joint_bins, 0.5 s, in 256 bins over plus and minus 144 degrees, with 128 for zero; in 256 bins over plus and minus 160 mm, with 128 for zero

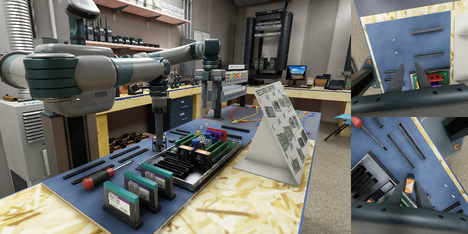R joints 89 11 -88 109 -91 92 52, 486 53 54, 0 0 -100, -72 69 0, 32. L joints 118 61 -111 116 103 -87 -34, 517 356 139, 0 0 -100, 100 6 0, 33. Torso joints 634. Camera 993 -475 325, -61 75 -24, 78 63 0

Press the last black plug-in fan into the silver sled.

129 128 129 128 130 129 125 0 128 128 128 128 128 128 128 66 128
